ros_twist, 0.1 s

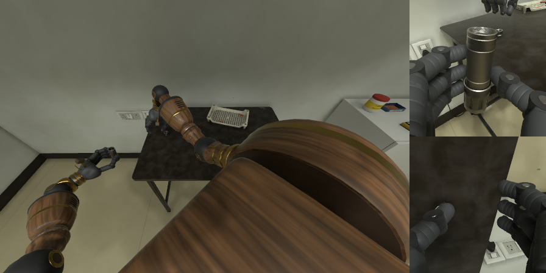R 713 -274 103, 20 25 -95, 48 82 32, 48, tips 0 -36 145, 23 30 147, 0 30 147, -23 30 147. L 725 -25 85, 23 -97 -10, -96 -21 -18, 21, tips 0 21 144, 23 -18 146, 0 -18 146, -23 -20 146. Camera 106 -57 671, 47 -48 -74, -71 -70 0

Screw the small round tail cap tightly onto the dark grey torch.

right_twist: {linear: {x: 0.029, y: -0.112, z: -0.065}, angular: {x: -0.33, y: 0.41, z: -1.09}}
right_gripper: {position: 0.031}
right_thumb: {thumb_x: 0.000, thumb_y: 0.017, thumb_z: 0.005}
right_index: {index_x: 0.000, index_y: 0.000, index_z: 0.000}
right_middle: {middle_x: 0.000, middle_y: 0.000, middle_z: 0.000}
right_ring: {ring_x: 0.000, ring_y: 0.000, ring_z: 0.000}
left_twist: {linear: {x: 0.003, y: -0.004, z: -0.003}, angular: {x: 0.00, y: 0.00, z: 0.00}}
left_gripper: {position: 0.007}
left_thumb: {thumb_x: 0.000, thumb_y: 0.000, thumb_z: 0.000}
left_index: {index_x: 0.000, index_y: 0.000, index_z: 0.000}
left_middle: {middle_x: 0.000, middle_y: 0.000, middle_z: 0.000}
left_ring: {ring_x: 0.000, ring_y: 0.000, ring_z: 0.000}
